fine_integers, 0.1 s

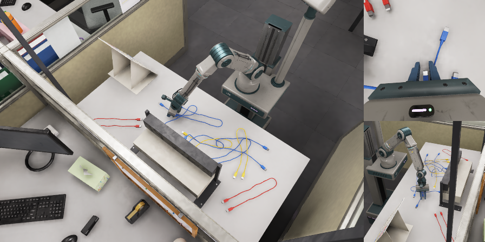R 529 -283 19, 16 -35 -92, -92 -39 -1, 23. Base. Camera 1088 348 1431, -35 -33 -88, -63 77 -4
52935,-28340,1873,24062,-15967,4924,2270,0,0,0

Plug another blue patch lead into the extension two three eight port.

52394,-27124,1861,24056,-15970,4926,2271,-3,1,0
